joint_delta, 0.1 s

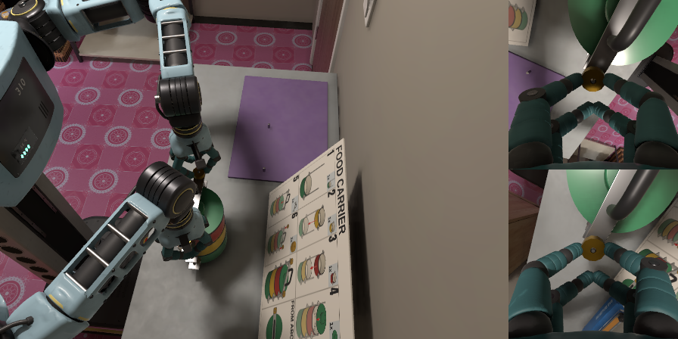R joints 87 47 -79 106 -90 99 -148, 460 -174 196, 0 0 -100, 89 46 0, 20, tips 19 -18 131, 19 18 131, -19 6 126, -19 -6 126. L joints 102 20 -96 96 -80 87 -79, 443 20 197, 0 0 -100, -90 -44 0, 20, tips 19 18 130, 19 -18 130, -19 -5 125, -19 6 126. Torso joints 689. Base. Camera 617 -453 916, -5 55 -83, 100 9 0

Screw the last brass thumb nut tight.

R494514505526503501848485t500511497i500484495m500497500r500503500 L481499517477485512145485t500483494i500528487m500512495r500488494 B500500500
